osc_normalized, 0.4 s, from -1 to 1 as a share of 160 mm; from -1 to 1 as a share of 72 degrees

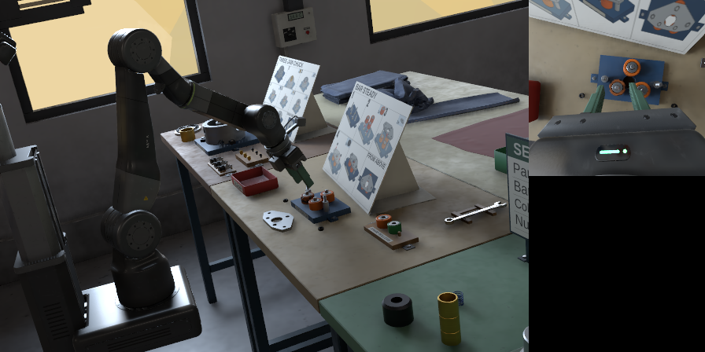R 540 107 86, 41 12 -90, 28 -96 0, 45. Base. Camera 116 -1507 697, 18 93 -33, 95 -25 -17

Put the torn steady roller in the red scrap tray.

[0.001, -0.001, -0.064, 0.000, 0.000, 0.000, 0.18, 0.000, 0.000, 0.000]
